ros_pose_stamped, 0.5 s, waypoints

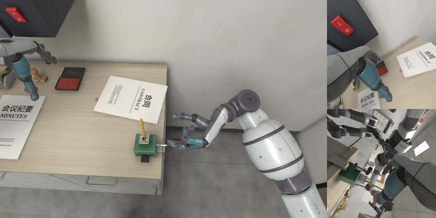R 582 -202 157, 8 100 -1, -99 8 8, 53, tips 22 7 153, 21 107 155, 9 54 93. L 692 222 272, 0 0 -100, -100 0 0, 119, tips 22 14 152, 30 -130 154, 6 -130 154. Camera 336 -181 711, 50 4 -86, 5 -100 -1
right_pose: {position: {x: 0.5823, y: -0.2022, z: 0.1569}, orientation: {x: -0.463, y: 0.541, z: 0.496, w: 0.498}}
right_gripper: {position: 0.0534}
right_thumb: {thumb_x: 0.0215, thumb_y: 0.0068, thumb_z: 0.1534}
right_index: {index_x: 0.0214, index_y: 0.1069, index_z: 0.1546}
right_middle: {middle_x: 0.0088, middle_y: 0.0543, middle_z: 0.0930}
left_pose: {position: {x: 0.6922, y: 0.2215, z: 0.2724}, orientation: {x: -0.707, y: 0.707, z: 0.000, w: 0.000}}
left_gripper: {position: 0.1190}
left_thumb: {thumb_x: 0.0215, thumb_y: 0.0136, thumb_z: 0.1519}
left_index: {index_x: 0.0299, index_y: -0.1296, index_z: 0.1536}
left_middle: {middle_x: 0.0058, middle_y: -0.1301, middle_z: 0.1545}

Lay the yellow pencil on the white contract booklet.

right_pose: {position: {x: 0.5672, y: -0.1273, z: 0.1681}, orientation: {x: -0.454, y: 0.547, z: 0.542, w: 0.447}}
right_gripper: {position: 0.0269}
right_thumb: {thumb_x: 0.0240, thumb_y: 0.0251, thumb_z: 0.1340}
right_index: {index_x: 0.0247, index_y: 0.0870, index_z: 0.1350}
right_middle: {middle_x: 0.0088, middle_y: 0.0543, middle_z: 0.0931}
left_pose: {position: {x: 0.6924, y: 0.2218, z: 0.2725}, orientation: {x: -0.707, y: 0.707, z: 0.000, w: 0.000}}
